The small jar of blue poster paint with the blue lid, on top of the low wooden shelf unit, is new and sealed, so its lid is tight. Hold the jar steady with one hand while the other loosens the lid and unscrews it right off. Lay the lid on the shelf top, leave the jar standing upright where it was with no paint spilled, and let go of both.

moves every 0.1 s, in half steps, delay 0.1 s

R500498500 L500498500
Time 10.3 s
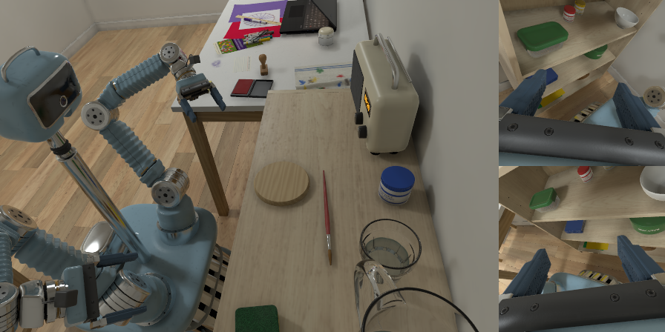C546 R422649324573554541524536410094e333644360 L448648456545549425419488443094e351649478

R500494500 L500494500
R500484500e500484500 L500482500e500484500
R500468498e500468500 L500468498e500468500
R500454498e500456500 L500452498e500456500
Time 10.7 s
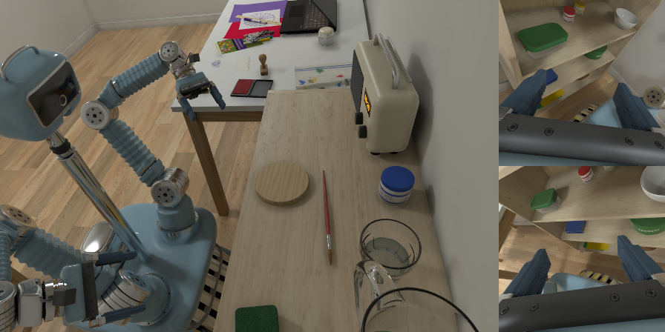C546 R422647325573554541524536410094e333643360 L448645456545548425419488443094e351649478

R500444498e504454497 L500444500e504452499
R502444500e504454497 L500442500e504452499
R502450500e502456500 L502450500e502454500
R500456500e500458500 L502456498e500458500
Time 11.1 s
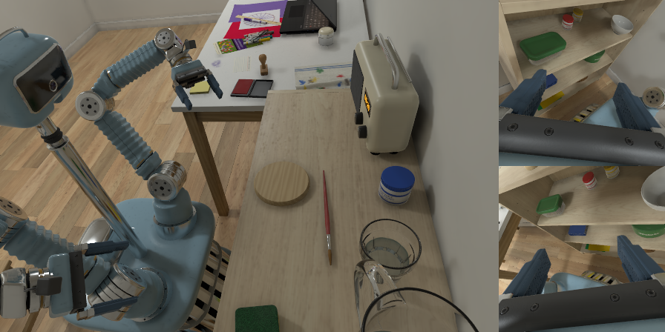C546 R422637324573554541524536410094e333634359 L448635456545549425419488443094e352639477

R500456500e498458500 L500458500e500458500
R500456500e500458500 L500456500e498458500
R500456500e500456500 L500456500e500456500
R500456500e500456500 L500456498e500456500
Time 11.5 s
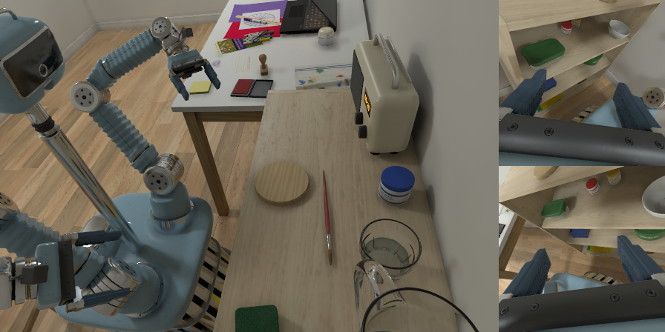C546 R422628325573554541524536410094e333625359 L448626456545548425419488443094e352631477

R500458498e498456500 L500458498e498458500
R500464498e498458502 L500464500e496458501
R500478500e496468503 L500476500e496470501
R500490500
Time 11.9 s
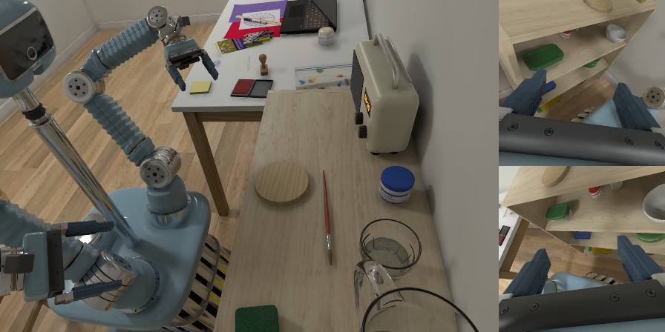C546 R422621324573554541524536410094e333617359 L448619456545548425419488443094e351622478

hold
hold
hold
hold
L510498488500496500490
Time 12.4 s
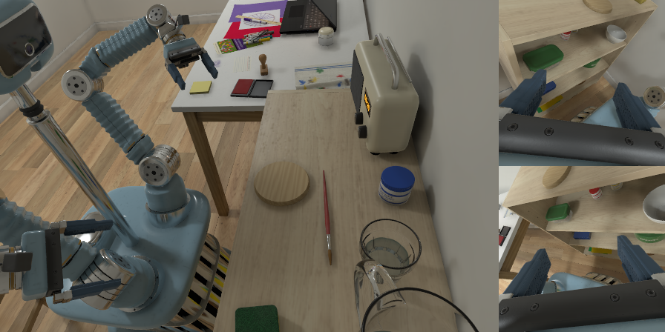C546 R422620324573554541524536410094e332615360 L448618456545548425419488443094e351620478

L520498474500490498500
L531498456501482496500
L541498442501476496500
L555498428501470496500
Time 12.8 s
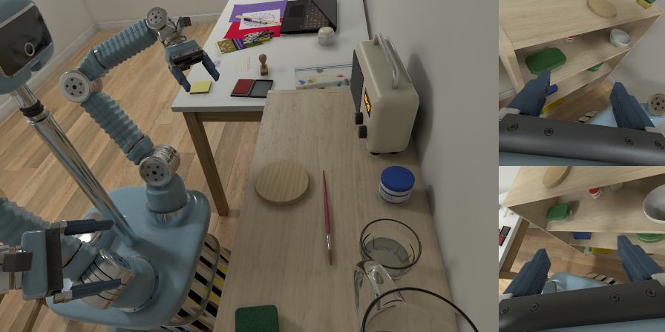C546 R422620325573554541524536410094e332615360 L452619450552548429424489436084e349619473

L563500418501466494500
L565498414503464493500
L564498412503466493500
L566498412501468494500
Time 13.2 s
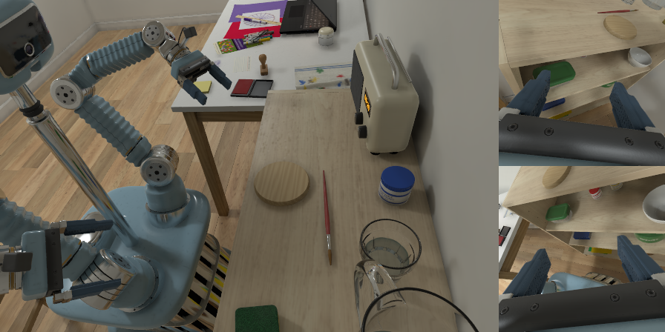C546 R422620324573554541523536410094e332615360 L463619436566547442437492422084e349617464

L569498413501472492500
L569498415501476492500
L569496417501482494500
L571496417499486494500
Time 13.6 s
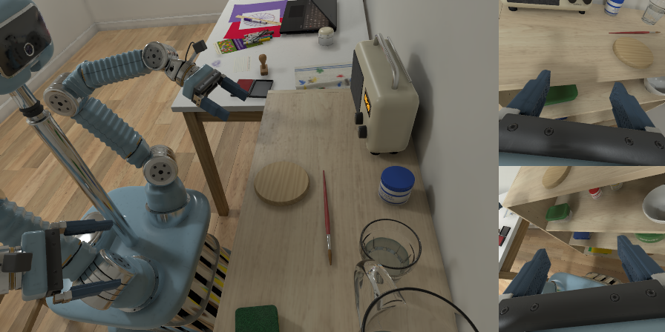C546 R422620324574554541523536410094e332615360 L478619416579545458455496411084e356611447

L573496417499490494500
L573496417499494496500e563480431
L576496418499496496500e570482433
L576496420499500496500e573486441
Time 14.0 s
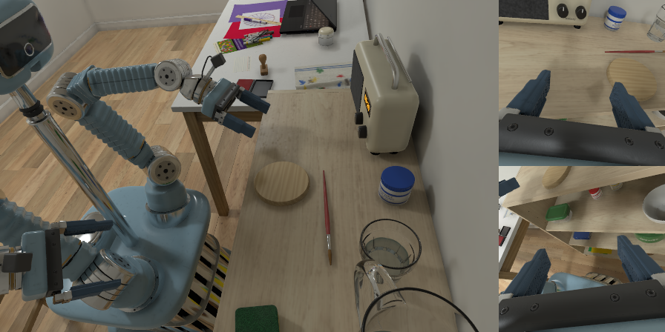C546 R422620324574554541523536410094e332615360 L493619399583543464461498408084e369606434

L576494420499504496500e578490446
L576494422501508496500e581492454
L578494422499508496500
L578496424499508496500
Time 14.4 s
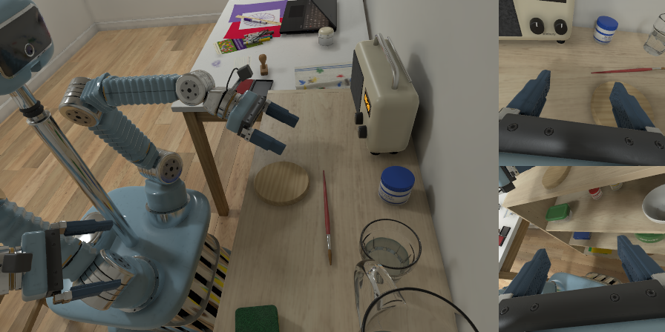C546 R422620324574554541523536410094e332615360 L509619383583541462459499409084e385605423

L580496424499508496500
L581496426
L580496432499506496500
L573500441
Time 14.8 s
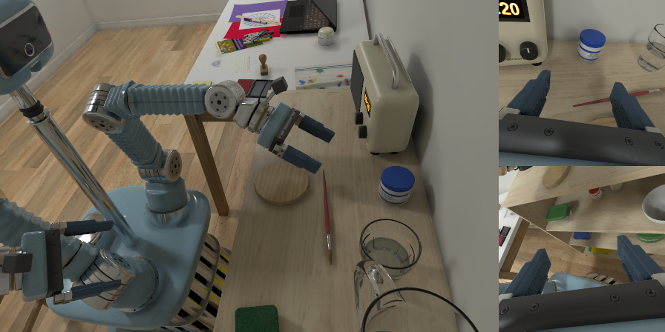C546 R422620324574554541523536410094e332615360 L525619368582540459456500410084e403608413

L563500455500504498500
L545498468
L531498481
hold
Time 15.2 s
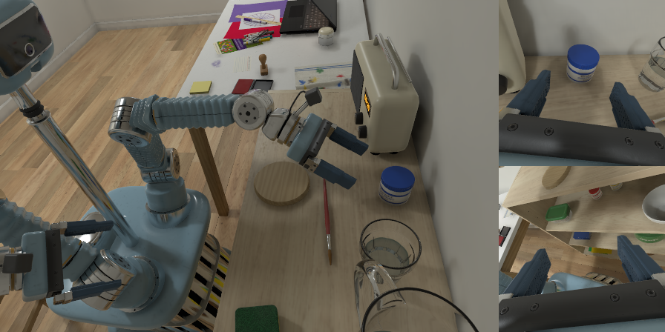C546 R422620324573554541523536410094e332615360 L537620359581540458454501411084e415613407

L504496499
L498494502
hold
hold
hold
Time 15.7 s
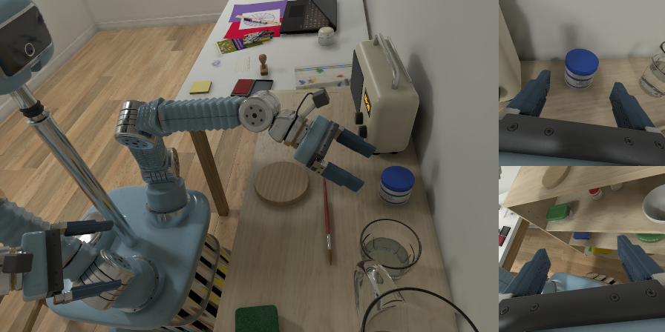C546 R422620324573554541524536410094e332615360 L538620358581540458454500411084e416613407

hold
L497494505
hold
L497494505
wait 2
L508502499
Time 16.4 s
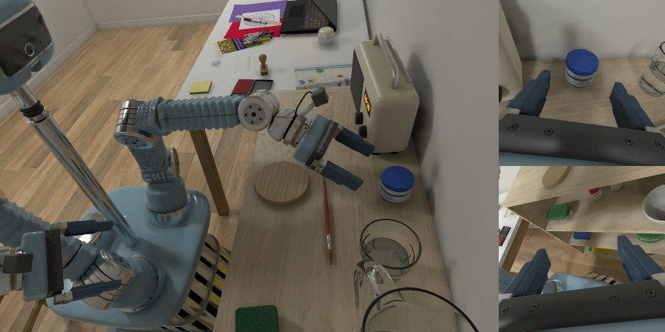C546 R422620324573554541524536410094e332615360 L538620359581540458454500411084e415613407

L519510493
L534520486498500498500
L543526481
L545530478
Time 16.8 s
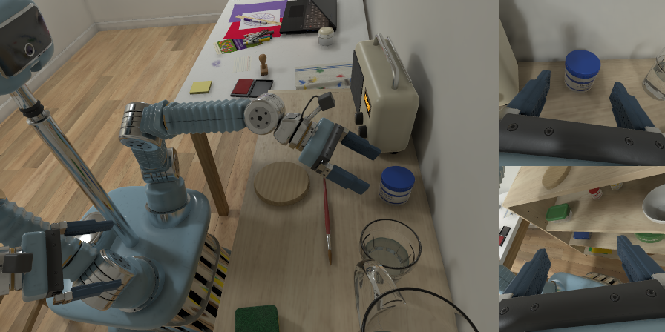C546 R422620324573554541524536410094e332615360 L543623357582539457454500411084e421616405

L541528481
L532522484
L524516488
L517510491
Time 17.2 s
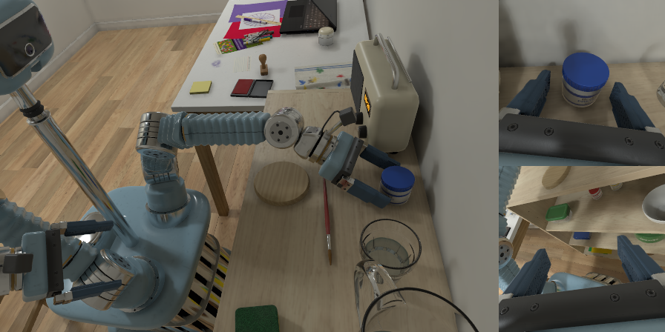C546 R422620324573554541523536410094e332615360 L550628353582539457454500411084e427620402

L512506496
hold
hold
L498496502
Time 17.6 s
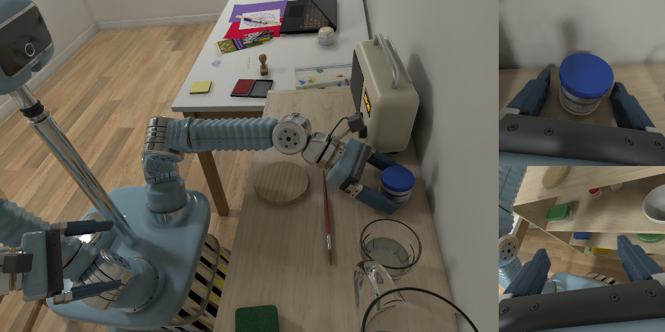C546 R422620324573554541524536410094e332615360 L553631351582539457454500411084e430622401

L498496500500500500460
L498496502500500500460
L498496502500500500460
L498496502500500500460
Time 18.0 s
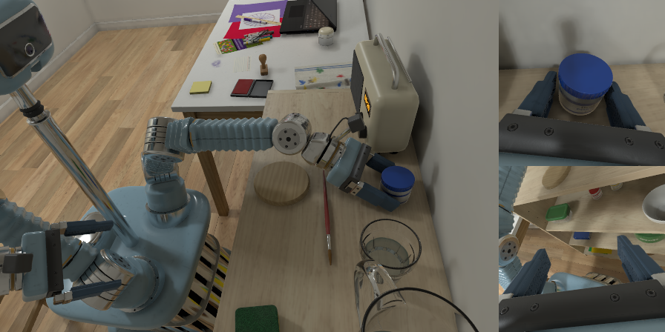C546 R422620324573554541524536410094e332615360 L553630351582539457454500411055e430622401

L498496502500500500490
L498496502500500500490
L498490502500500500490
L497482505
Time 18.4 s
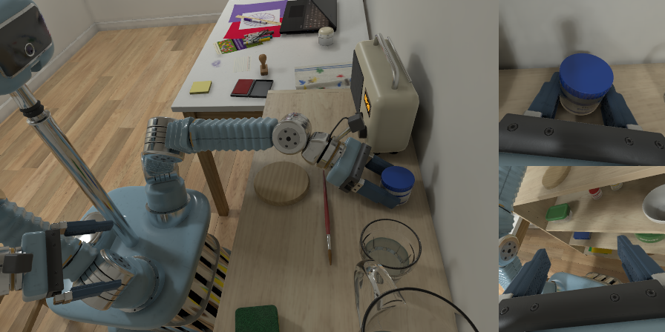C546 R422620324573554541524536410094e332615360 L553630351582539457454500411054e430623401

L493468505
L491454506
L491452506
L493462507
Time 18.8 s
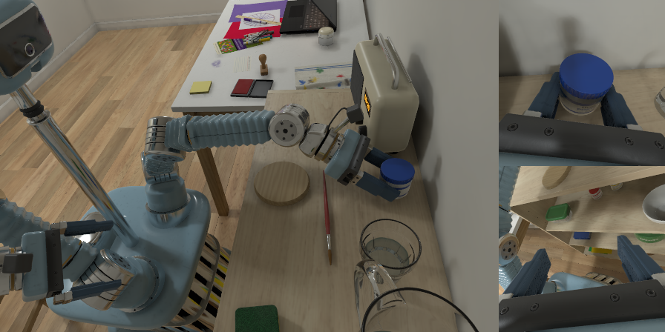C546 R422620324573554541524536410094e332615360 L552623352582539457454500411054e431623401

L494476503
L496486503
L498494502
hold
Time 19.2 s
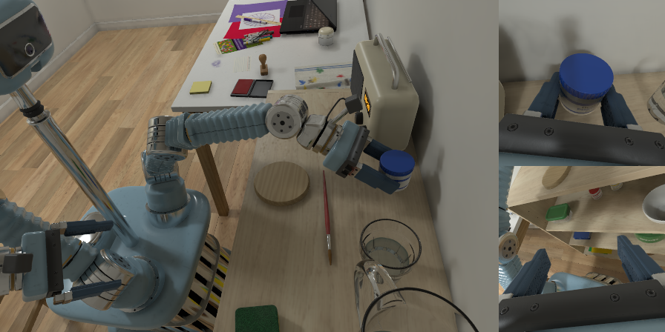C546 R422620324573554541524536410094e332615360 L551620352582539457454500411054e432622402

hold
R501498506496498501500 L485496507498506500500
R504498512492494503500 L467496512498510500500e468466530
R506498521485490507500 L442494518500518500500
R509498527479488508500 L423496523500524500500
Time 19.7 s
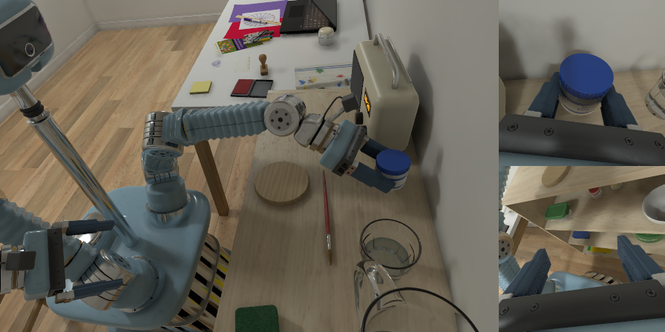C546 R423621325571557541525534409094e333614359 L547620354580539453450500414054e426616407

R512498533475486508500 L405496528500530500500
R514500534471482511500 L395498530500534500500
R516502536470480513500 L391500526500536500500
R516500536470480513480 L389500525500536502500e457466619
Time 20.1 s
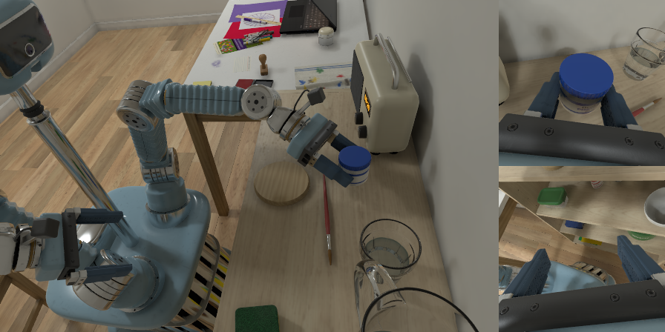C546 R425621331564567538532521408094e335613359 L531620358570538440435500424054e416607422

R514500536471480511500 L386498521500536502500e465478617
R512500536471480511500 L386498519502536502500e471488616
R512500536472480513500 L385498517502536500500e478496611
R514500536474478513500 L385498515500536500500e489506613
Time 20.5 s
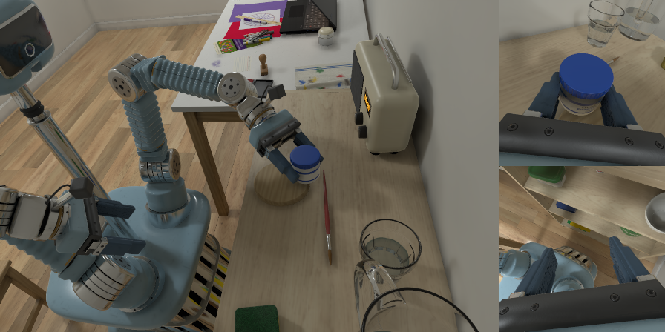C546 R428622338553579531544505410074e338612358 L508621362553538424418500442054e408602446

R515500538476476514500 L383498514500536502500e504518619
R513502538476476514500 L384500511500536502500e527532625
R513502538476474516500 L384504511500536502500e540540619
R513502538478474516500 L385510513500538500500e537544599
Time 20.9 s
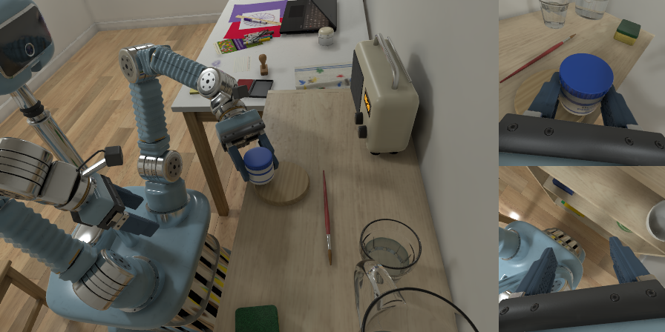C546 R431622345540589523558495419074e343609357 L485621364533538414407500464054e408605470

R512502536480474515500 L389524513502538500500e529542578
R510502537480474515500 L394540512502538500500
R517504540478474516500 L406554510500536502500
R521506543481474517500 L420564507500532502500
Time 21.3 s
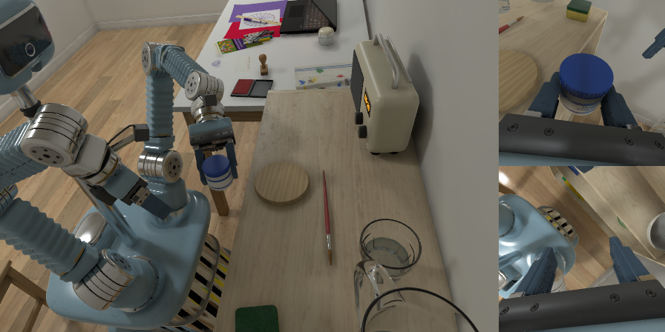C546 R434623354524596513575491434074e352605353 L460628367507538408400501493054e417615490

R530508548483474519500 L438564506500526502500
R535510549485474521500 L454554506500520500500
R539512548487478518500 L470540503502514500500
R538510544490482516500 L480524501502510500500
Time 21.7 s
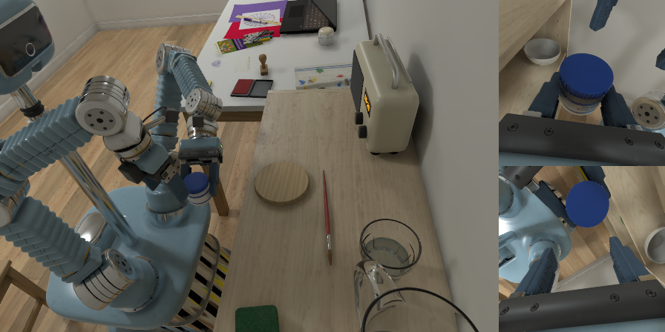C546 R441626364508600504586495450074e367602350 L449641368491538408400500510054e423621496

R528508536494488513500 L488510500
R520506525497492509500
R510502512 L498498500
R503500504
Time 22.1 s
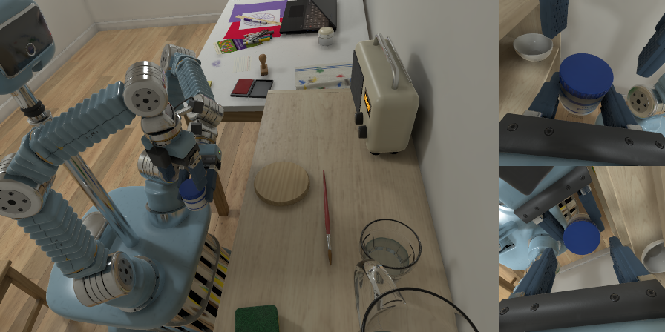C546 R447627370500600500590500456074e375601355 L447643368488539409401500513054e424622496

hold
hold
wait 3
R496496499 L499498496
hold
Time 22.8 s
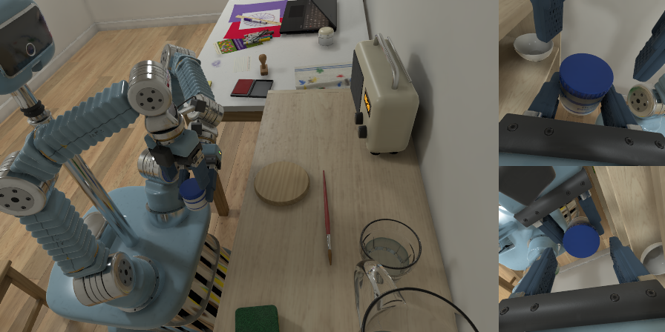C546 R447628370500600500590500457074e375601355 L447643368488539409401500513054e424622496

hold
hold
R498508498500498500500
R498520498
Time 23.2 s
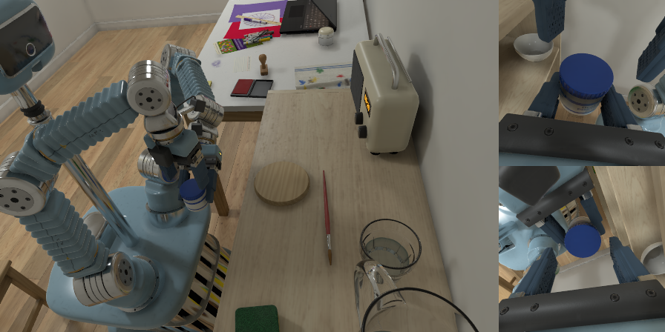C546 R447628370500600500590500457074e375601355 L447643368488539409401500513054e424621495

R500528498
R500528498
R500522498500500500500
R498514500
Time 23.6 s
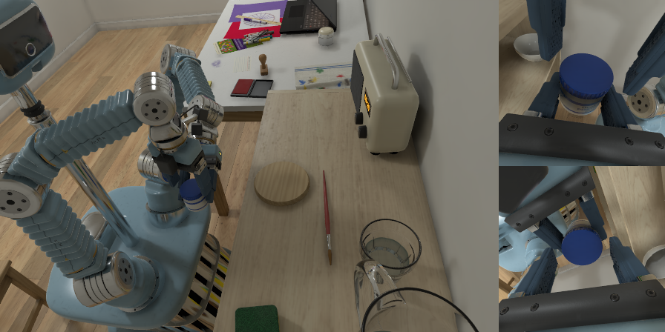C546 R447634370500600500591500458074e373601354 L447643368488539409401500513054e424621495

hold
hold
hold
R498498498500500500460
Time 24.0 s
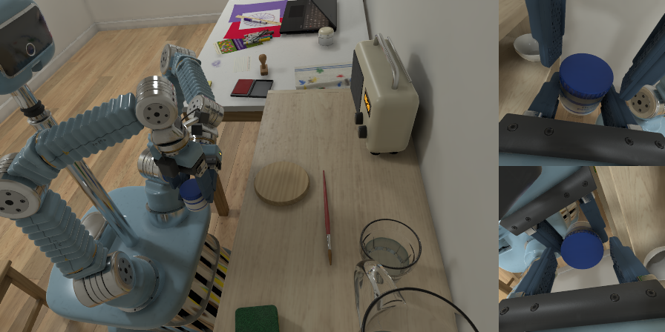C546 R447635370500600500591500458074e373601354 L447643368488539409401500513054e424621495

R498498498500500500460
R498498498500500500460
R498496500500500500460
R498496500500500500490
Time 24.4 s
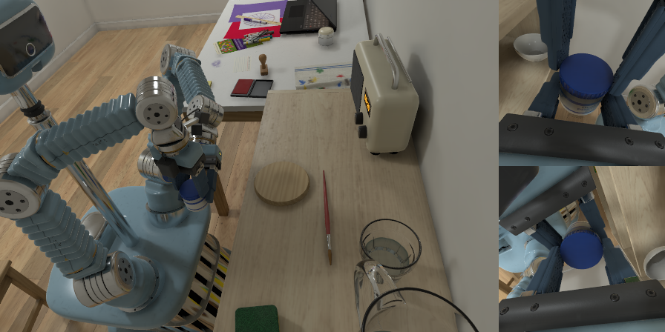C546 R447635370500600500591500458056e373601354 L447643368488539409401500513054e424621495

R498498500500500500490
R498498498500492500490
R498496498500480500500e505498479
R498496498500462500500 L498496498500502500500
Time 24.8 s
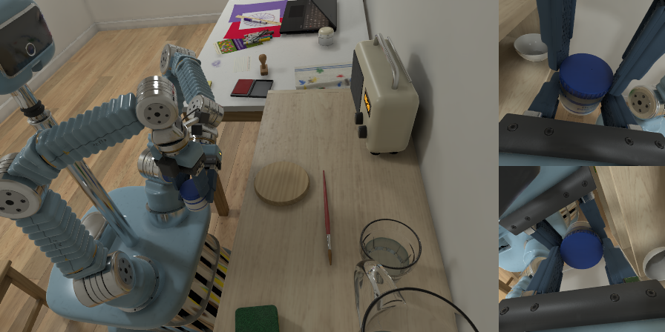C546 R447635370500600500592500461055e373601353 L447643368490539408401500511054e423621495

R496498501502444500500
R496498501502426502500 L496498501
R496498501502412502500
R496496501500400502500e518500450
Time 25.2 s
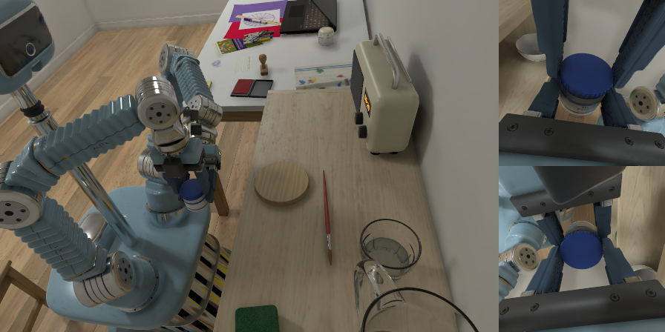C546 R447635370500600500600500496055e375601348 L447643368490539408401500511054e423621495

R496496501500394500500
R498496500502390500500
R496498499502390502500
R498498498500388502500
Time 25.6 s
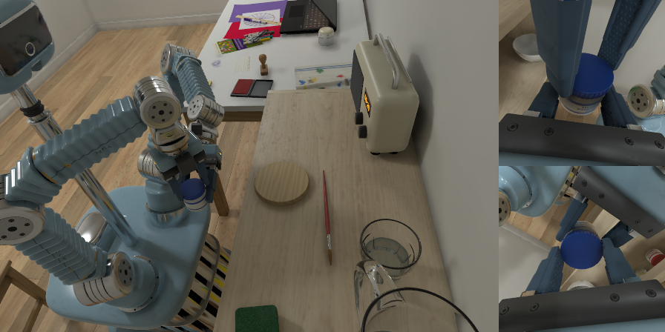C546 R447635370500600500576500565055e378601339 L447643368488539409401500513054e424621496

R496496499500390502500e511504482
R496496501500390502500
R496496499500390502500
R496498501500390500500
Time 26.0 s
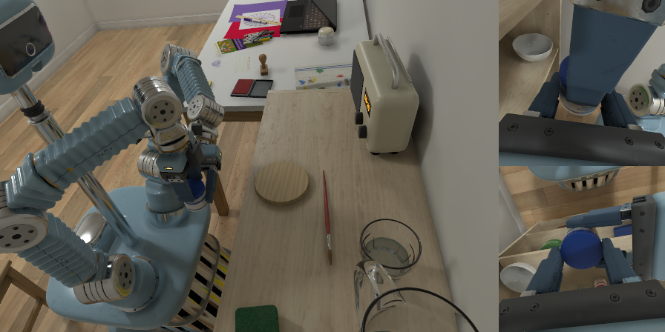C546 R447635370500600500509500600055e380602336 L447643367488539409401500513054e424621495

R498498498500388502500
R498498498500388502500
R498496498500388502500
R496496499500390500500
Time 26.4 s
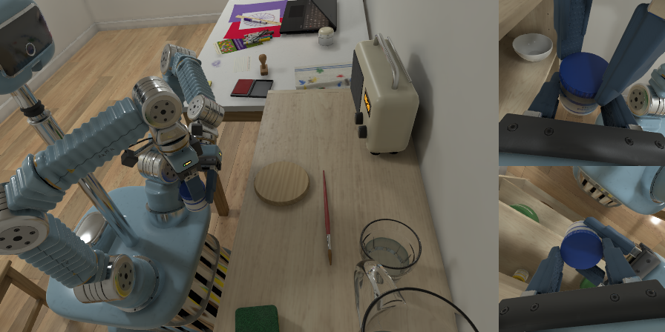C546 R447635370500600500437500577055e380602335 L447643367488539409401500513054e424621495

R496496499500390500500
R498498498500390500500
R498498498500388500500
R498498498500388500500
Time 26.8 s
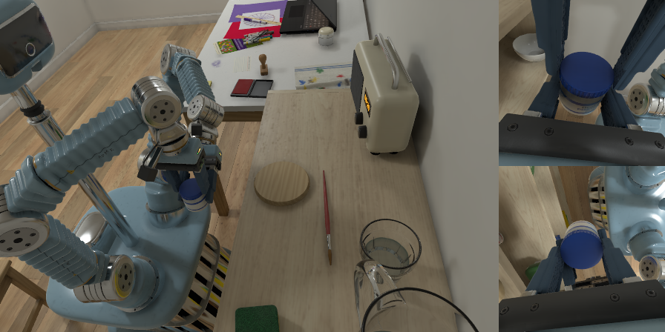C546 R447634370500600501401500511055e381602334 L447643367488539409401500513054e424621495

R498496498498390500500
R498496498498390500500
R498498498500390500500
R498498498500388500500e497498507
